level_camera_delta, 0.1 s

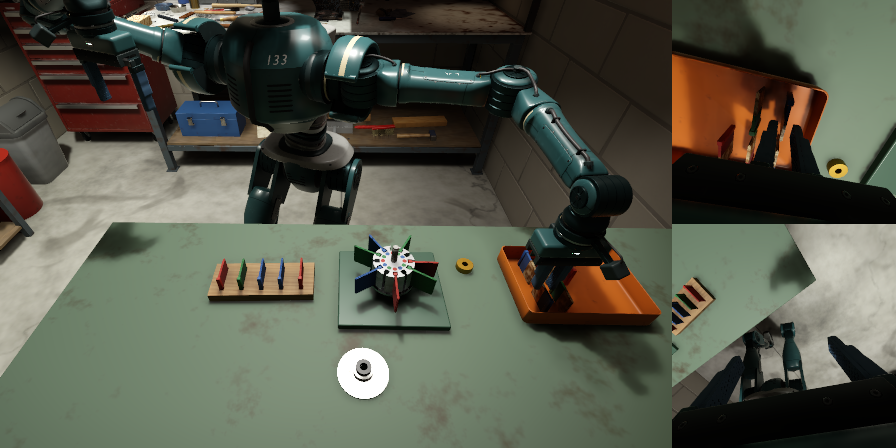R -418 289 685, 0 100 0, -91 0 41, 110. L 397 541 425, 0 100 1, -100 0 2, 18. Base. Camera 598, 0 67 74, 100 0 0

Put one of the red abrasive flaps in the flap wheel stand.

R500500500 L495460500500504500500 B500500500
